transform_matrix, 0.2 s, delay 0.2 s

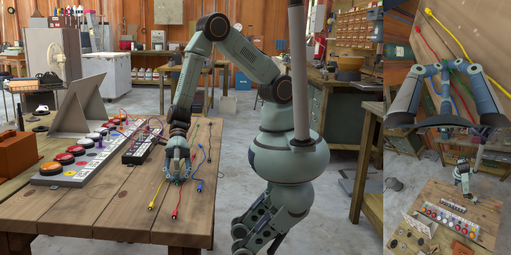R 332 399 17, -8 77 -64, 4 -64 -77, 5, tips 0 -9 144, 10 2 145, -12 2 145. Base. Camera 200 1369 464, 9 -96 -27, -100 -9 1
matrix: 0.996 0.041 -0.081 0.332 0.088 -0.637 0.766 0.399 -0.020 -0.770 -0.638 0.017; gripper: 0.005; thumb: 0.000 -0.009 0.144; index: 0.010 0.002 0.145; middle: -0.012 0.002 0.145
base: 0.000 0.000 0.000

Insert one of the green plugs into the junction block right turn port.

matrix: 0.982 0.104 -0.156 0.355 0.186 -0.647 0.739 0.370 -0.024 -0.755 -0.655 0.081; gripper: 0.000; thumb: 0.000 -0.007 0.143; index: 0.001 0.002 0.141; middle: -0.003 0.002 0.141
